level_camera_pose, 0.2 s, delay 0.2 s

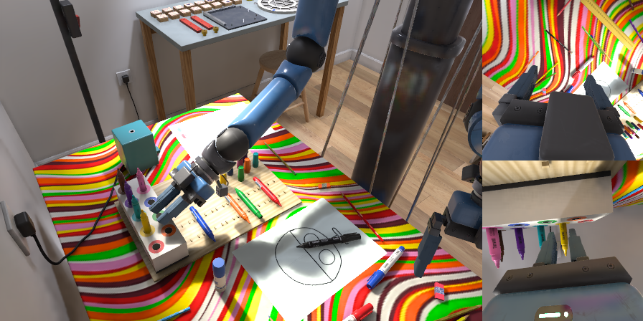R -178 613 498, -72 48 -50, 60 6 -80, 26. L 314 462 256, -15 94 -31, -91 0 42, 94. Base. Camera 711, 0 67 74, 100 0 0
R455653374428548450560506420026 L578616314485594469409500542094 B500500500

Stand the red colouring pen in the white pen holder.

R465652380440563451573520435023
